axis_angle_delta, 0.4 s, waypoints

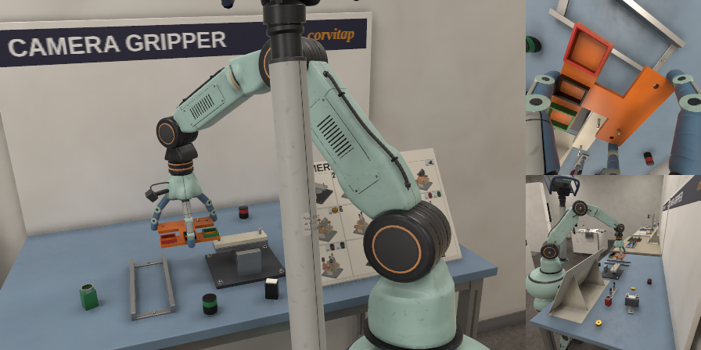R 412 329 120, 0 0 -100, 100 0 0, 142, tips 0 -84 144, 76 43 143, -76 43 143. Base. Camera -626 420 574, 92 -26 -30, -29 -96 -4

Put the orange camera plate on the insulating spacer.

position: -1.3 -9.3 0.3; rotation: -1.00 -0.04 -0.01 0.7; gripper: 14.1; thumb: 0.0 1.2 0.3; index: -2.1 -1.0 0.7; middle: 2.2 -0.9 0.7
base: 0.0 0.0 0.0
